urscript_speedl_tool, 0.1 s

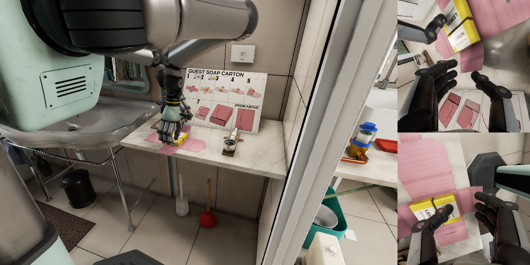R -113 420 702, -7 99 -15, -47 -17 -87, 41, tips 0 -30 145, 23 29 146, 0 29 146, -23 29 146. L -73 399 848, 42 81 -41, -44 58 69, 26, tips 0 23 145, 23 -21 147, 0 -20 147, -23 -20 147. Base. Camera 1326, 0 49 87, 100 0 0

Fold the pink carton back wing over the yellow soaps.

speedl(in_tool([0.000, 0.000, 0.000, 0.00, 0.00, 0.00]), a=5) # right
rq_move(156) # right
set_thumb([0.000, 0.000, 0.000]) # right
set_index([0.000, 0.000, 0.000]) # right
set_middle([0.000, 0.000, 0.000]) # right
set_ring([0.000, 0.000, 0.000]) # right
speedl(in_tool([0.016, -0.024, -0.018, 0.00, 0.00, 0.00]), a=5) # left
rq_move(210) # left
set_thumb([0.000, 0.000, 0.000]) # left
set_index([0.000, 0.000, 0.000]) # left
set_middle([0.000, 0.000, 0.000]) # left
set_ring([0.000, 0.000, 0.000]) # left
set_base([0.000, 0.000, 0.00])
